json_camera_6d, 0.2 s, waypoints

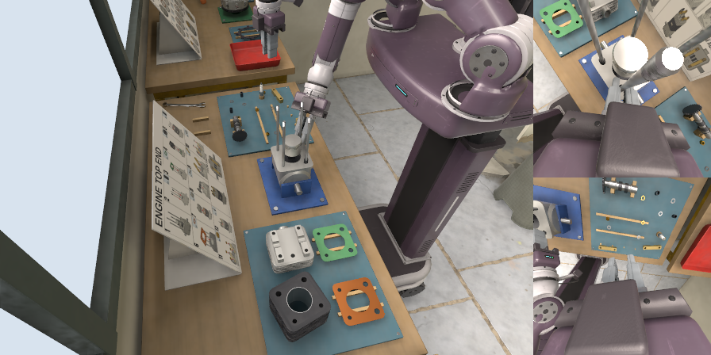R 9 -384 1014, 3 66 75, -53 -62 57, 20. L 98 -114 965, -29 93 22, -87 -36 35, 11. Base. Camera 787, -2 -66 -75
{"right": {"position": [0.009, -0.384, 1.014], "rotation": [-0.847, 0.411, -0.336, -0.531, -0.624, 0.573], "gripper": 0.020}, "left": {"position": [0.098, -0.114, 0.965], "rotation": [-0.403, 0.094, -0.910, -0.868, -0.356, 0.347], "gripper": 0.011}, "base": [0.000, 0.000, 0.000]}

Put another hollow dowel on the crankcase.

{"right": {"position": [0.009, -0.384, 1.014], "rotation": [-0.847, 0.412, -0.336, -0.531, -0.624, 0.573], "gripper": 0.020}, "left": {"position": [0.098, -0.108, 0.973], "rotation": [-0.404, 0.096, -0.910, -0.867, -0.358, 0.347], "gripper": 0.009}, "base": [0.000, 0.000, 0.000]}
